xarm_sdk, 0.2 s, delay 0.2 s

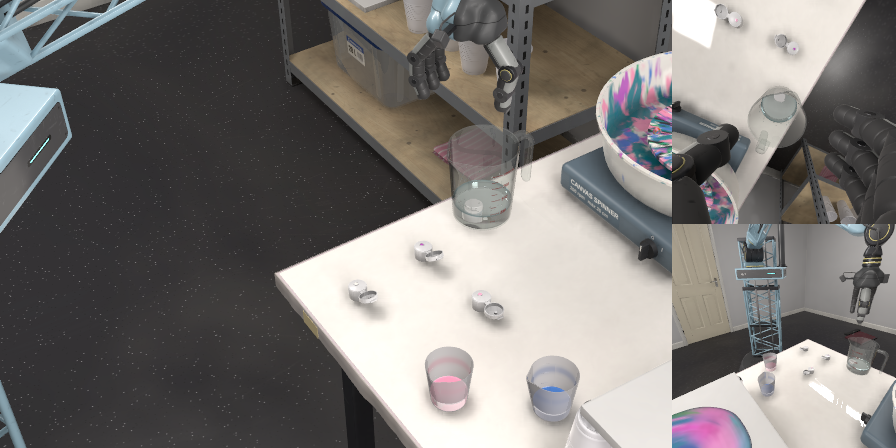R 654 599 277, 0 0 -100, -94 34 0, 100, tips 0 -62 176, 30 61 178, 0 61 178, -30 61 178. Camera 880 -834 1232, -23 73 -65, 97 26 -6
arm.set_servo_cartesian([653.8, 599.3, 276.6, -179.9, -0.1, -110.1])
arm.set_gripper_position(559)
arm.move_thumb(0.0, -62.2, 176.0)
arm.move_index(30.3, 61.1, 178.0)
arm.move_middle(0.0, 61.3, 178.0)
arm.move_ring(-30.3, 60.6, 178.0)

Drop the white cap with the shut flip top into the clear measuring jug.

arm.set_servo_cartesian([651.8, 596.8, 278.5, -180.2, -0.4, -110.0])
arm.set_gripper_position(754)
arm.move_thumb(0.0, -81.5, 176.1)
arm.move_index(30.3, 79.2, 178.1)
arm.move_middle(0.0, 79.4, 178.1)
arm.move_ring(-30.3, 79.7, 178.1)
